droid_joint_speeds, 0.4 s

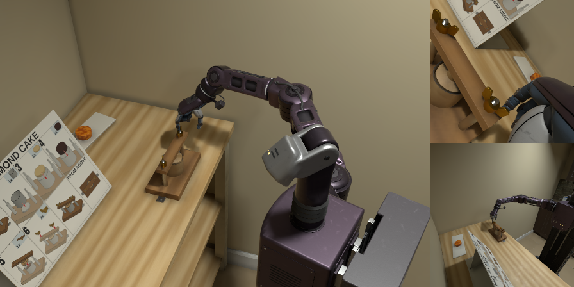R joints 92 56 -100 56 123 -56 -49, 597 -364 986, 0 1 -100, 79 61 0, 31, tips 12 11 105, 13 73 106, 6 36 62, -8 34 56, -18 33 50. Torso joints 681. Base. Camera -155 637 2042, 41 -62 -67, -84 -54 -1

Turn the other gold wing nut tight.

[-0.01, 0.10, 0.06, 0.27, -0.01, -0.08, -0.13, 0.65, 0.000, 0.000, 0.000, 0.000, -0.009, 0.000, 0.000, 0.000, 0.000, 0.000, 0.000, 0.000, 0.000, 0.000, 0.000, 0.000, 0.000, 0.000, 0.000]
